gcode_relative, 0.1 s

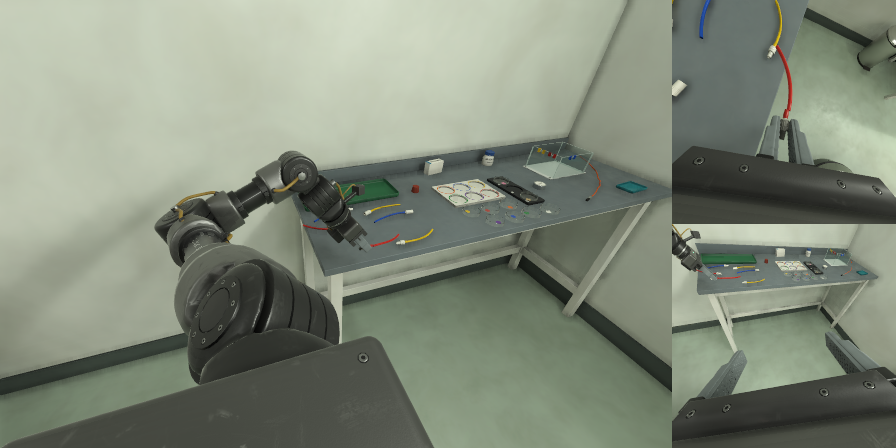R 464 65 276, 38 78 -50, 91 -24 33, 110. L 343 652 81, 57 1 -82, 11 -99 7, 13. Camera 78 84 576, 26 78 -57, 95 -31 0

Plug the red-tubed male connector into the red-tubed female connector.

T1 G91 G1 X-1.1 Y6.2 Z-3.8 A-2.0 B-2.2 C2.3 S110.0
T2 G91 G1 X5.8 Y-22.5 Z3.6 A-0.9 B-0.3 C-2.9 S0.0
